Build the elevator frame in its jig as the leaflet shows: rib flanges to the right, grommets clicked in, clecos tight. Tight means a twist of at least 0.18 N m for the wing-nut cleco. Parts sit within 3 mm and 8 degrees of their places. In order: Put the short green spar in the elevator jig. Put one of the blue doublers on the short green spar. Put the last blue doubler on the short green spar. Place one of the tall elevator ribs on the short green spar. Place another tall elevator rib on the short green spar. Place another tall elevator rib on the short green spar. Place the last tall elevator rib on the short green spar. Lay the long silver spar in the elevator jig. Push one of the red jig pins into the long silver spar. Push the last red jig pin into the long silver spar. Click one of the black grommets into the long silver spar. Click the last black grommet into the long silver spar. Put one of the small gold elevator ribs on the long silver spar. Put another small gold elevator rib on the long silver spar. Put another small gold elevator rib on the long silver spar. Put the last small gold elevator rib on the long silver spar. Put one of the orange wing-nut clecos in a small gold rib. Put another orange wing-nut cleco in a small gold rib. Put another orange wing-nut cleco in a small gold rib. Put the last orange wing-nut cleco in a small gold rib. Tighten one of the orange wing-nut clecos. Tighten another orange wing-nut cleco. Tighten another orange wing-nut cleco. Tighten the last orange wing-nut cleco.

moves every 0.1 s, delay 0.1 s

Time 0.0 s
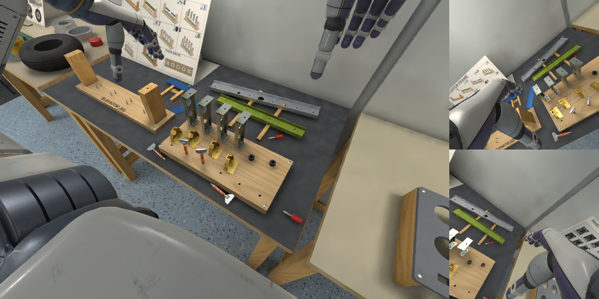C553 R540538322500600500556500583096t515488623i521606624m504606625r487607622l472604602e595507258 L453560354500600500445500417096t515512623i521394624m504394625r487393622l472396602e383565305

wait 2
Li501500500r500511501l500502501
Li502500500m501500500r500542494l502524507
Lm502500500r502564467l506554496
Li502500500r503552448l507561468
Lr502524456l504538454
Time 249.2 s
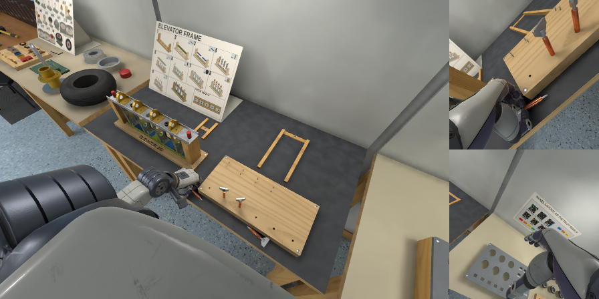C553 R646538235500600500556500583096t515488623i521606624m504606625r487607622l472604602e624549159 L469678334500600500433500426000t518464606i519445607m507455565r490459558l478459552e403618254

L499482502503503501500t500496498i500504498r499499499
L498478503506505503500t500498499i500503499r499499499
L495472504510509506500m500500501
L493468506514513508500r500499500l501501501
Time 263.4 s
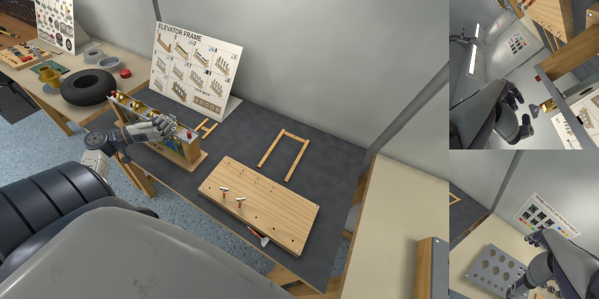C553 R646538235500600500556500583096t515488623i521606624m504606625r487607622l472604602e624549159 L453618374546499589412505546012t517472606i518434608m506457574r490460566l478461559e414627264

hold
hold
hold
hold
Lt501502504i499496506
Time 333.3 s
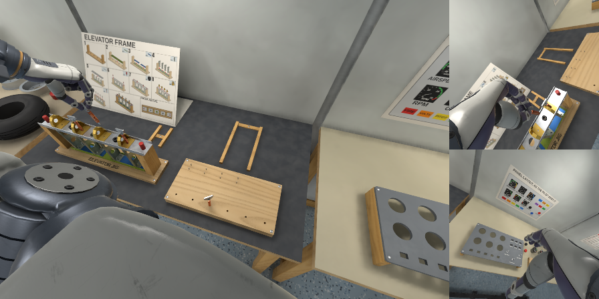C553 R646538235500600500556500583096t515488623i521606624m504606625r487607622l472604602e624549159 L402591357500600500428500430000t515460624i524446625m506446625r490458556l478458551e382512267

hold
L501501499
hold
hold
L501500500
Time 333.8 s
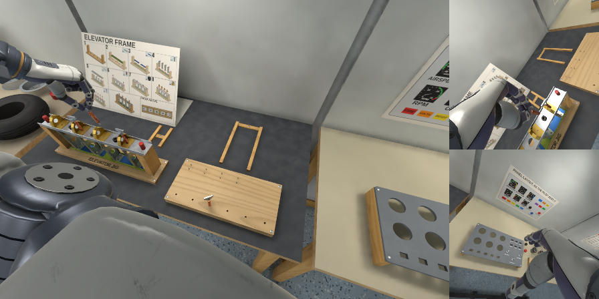C553 R646538235500600500556500583096t515488623i521606624m504606625r487607622l472604602e624549159 L402592357500600500428500431000t515460624i524446625m506446625r490458556l478458551e383512267

hold
hold
L488492508500488500500e501498498
L477485516500477500500e502496497
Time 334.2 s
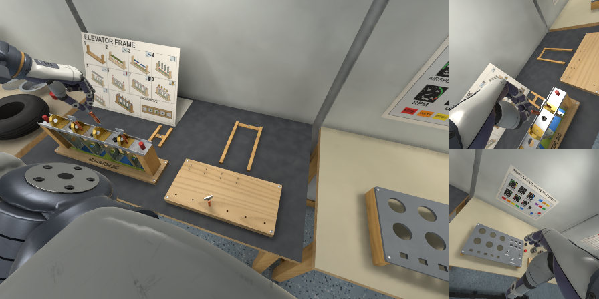C553 R646539235500600500556500583096t515488623i521606624m504606625r487607622l472604602e624549159 L402591357500600500429500429000t515460624i524446625m506446625r490458556l478458551e382512267

L473482521500473500500e503495499
L473484523500473500500e504494504
L474487525500473500500e505492510
L475489526500472500500e507490515
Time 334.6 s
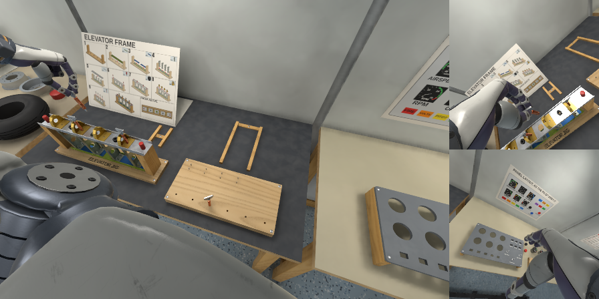C553 R646538235500600500556500583096t515488623i521606624m504606625r487607622l472604602e624549159 L391584366501600499462500407000t515460624i524446625m506446625r490458556l478458551e384510268

L476492527500472501500e510487520
L477496527500473501500e513485526
L477501524500473500500e516484529
L476506520501473500500
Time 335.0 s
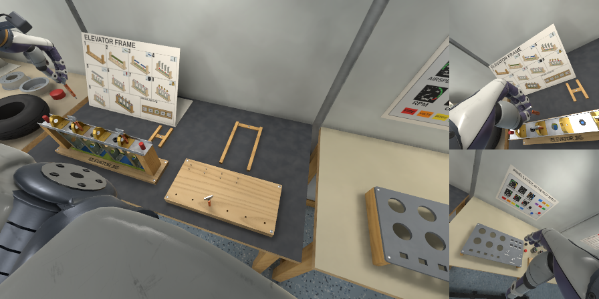C553 R646539235500600500556500583096t515488623i521606624m504606625r487607622l472604602e624549159 L380582377501600499502499400000t515460624i524446625m506446625r490458556l478458551e387506276

L476510516501473501500
L476513513500472501500
L476516509500472501500
L476519506500472500500t500489496r500499500
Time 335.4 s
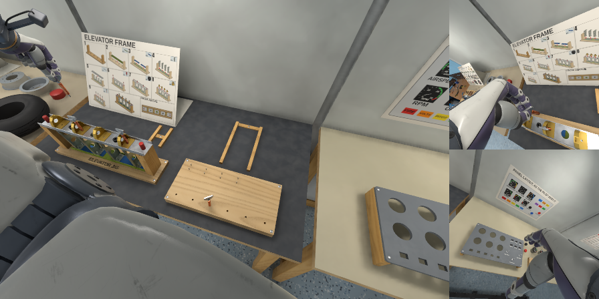C553 R646539235500600500556500583096t515488623i521606624m504606625r487607622l472604602e624549159 L370586384501600500541499409000t515460624i524446625m506446625r490458556l478458551e397498291

L476522504500472500500
L476524502500472500500e527508544
L476526500500473501500e522514540
L476527499500473501500e517520537
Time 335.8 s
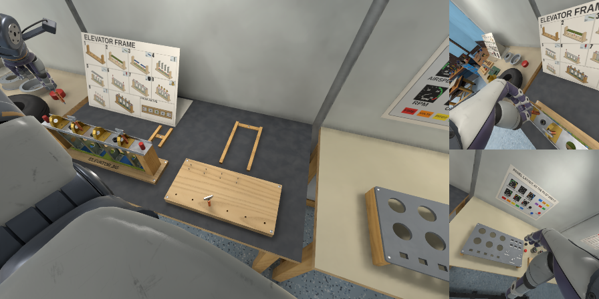C553 R646539235500600500556500583096t515488623i521606624m504606625r487607622l472604602e623549159 L359596385501600500574499433000t515461624i524446625m506446625r490457556l478458551e409498309

L477527499500472500500e513525535
L477527499500472500500e506529530
L477526499500474501500e501530524
L478524499500476501500
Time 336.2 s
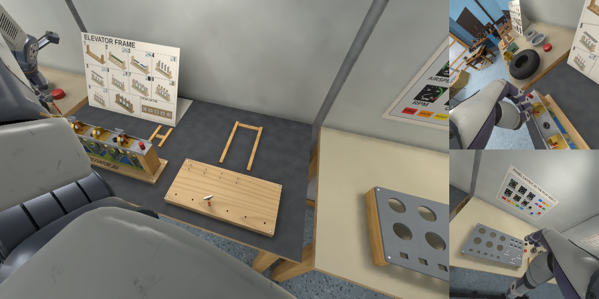C553 R646539235500600500556500583096t515488623i521606624m504606625r487607622l472604602e623549159 L350607385501600500594499467000t515461624i524446625m506446625r490457556l478458551e414508323

L483519499500480500500
L488514499500486500500e492520505
L494507499500492501500e493511501
Le498503500
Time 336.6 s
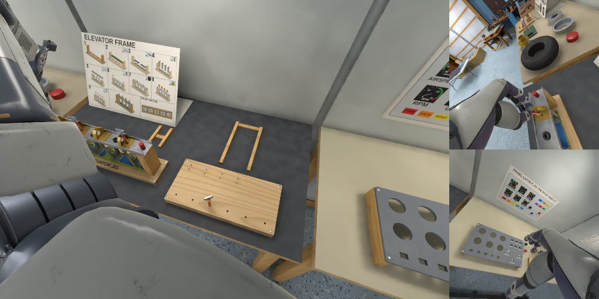C553 R646539235500600500556500583096t515488623i521606624m504606625r487607622l472604602e624549158 L343615384501600500600499493000t515461624i524446625m506446625r490457556l478458551e412520328

L500499500
hold
L500500500500500499500
L498501501500500496500
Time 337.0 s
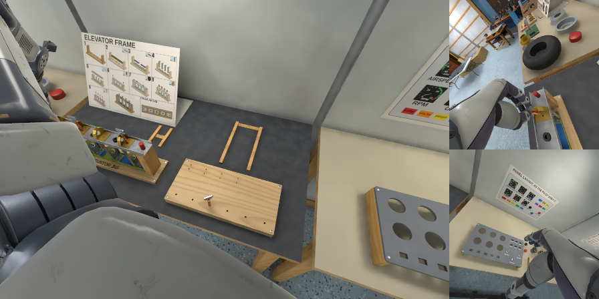C553 R646539235500600500556500583096t515488623i521606624m504606625r487607622l472604602e623549159 L343615384500600500600500494000t515461624i524446625m506446625r490457556l478458551e411521329

L497502501499500493500
L498503501499500494500
L498503500499501496500
L500504500
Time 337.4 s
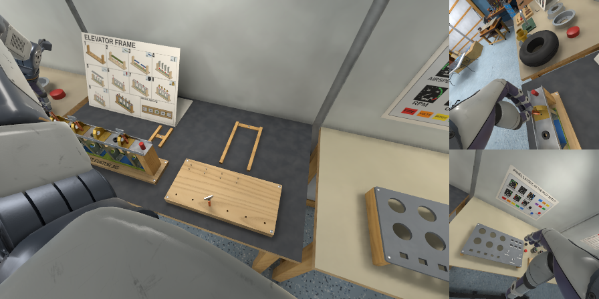C553 R646539235500600500556500583096t515488623i521606624m504606625r487607622l472604602e624549159 L342616385508600499600492494000t515461624i524446625m506446625r490457556l478458551e406523326

L501504501500500499500
L501504501
L500503500
L499503499
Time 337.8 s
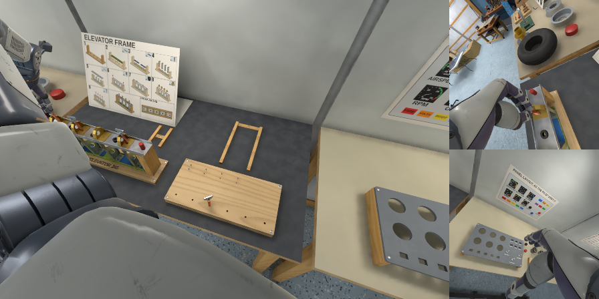C553 R646539235500600500556500583096t515488623i521606624m504606625r487607622l472604602e623549159 L342618385509600499599491494000t515461624i524446625m506446625r490457556l478458551e404525325

L499503499
L500504500
L500505500
L500506500
